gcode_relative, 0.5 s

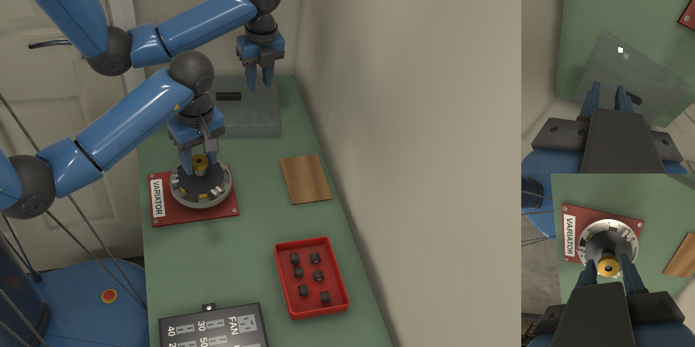R 399 142 107, 0 0 -100, 74 67 0, 43. L 479 399 110, 0 0 -100, -86 -50 0, 28. Base. Camera 603 -538 908, -7 64 -76, 99 16 3

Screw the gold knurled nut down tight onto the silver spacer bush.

T1 G91 G1 X0.4 Y0.3 Z0.0 A-0.2 B0.1 C58.9 S42.7
